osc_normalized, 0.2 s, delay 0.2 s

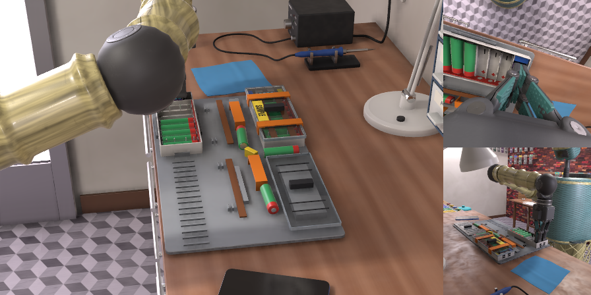R 589 327 46, 0 -1 -100, -7 100 -1, 0. Camera 618 -1033 713, 4 86 -51, 100 -6 -2

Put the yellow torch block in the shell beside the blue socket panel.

[0.112, -0.179, 0.038, -0.056, -0.061, -0.187, 0.73]
